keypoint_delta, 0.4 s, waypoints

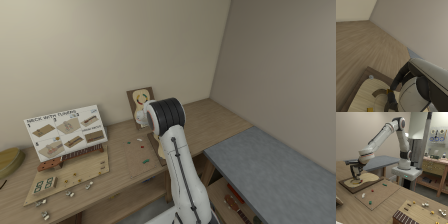R 1 689 659, 15 99 5, 94 -16 29, 0, tips 25 51 155, 26 79 157, 9 64 89, -14 61 79, -31 60 72. Base. Camera 726, 0 58 82, 100 0 0

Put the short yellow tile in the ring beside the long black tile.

R506506505502500503501499506t501510496i502491496m500500500r500500500l501500500 B500500500
